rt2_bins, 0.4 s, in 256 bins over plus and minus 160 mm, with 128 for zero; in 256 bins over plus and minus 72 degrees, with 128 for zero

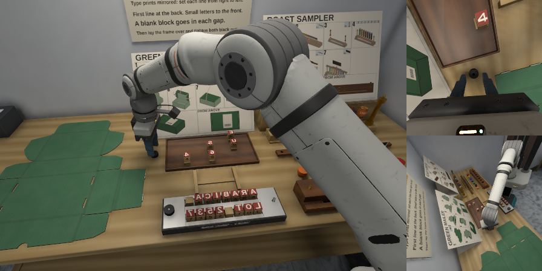R 738 53 41, 1 0 -100, -71 71 0, 38. Base. Camera 226 261 521, 60 -49 -63, -64 -77 -1

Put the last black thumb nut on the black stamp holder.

0 129 127 111 128 129 127 167 128 128 128
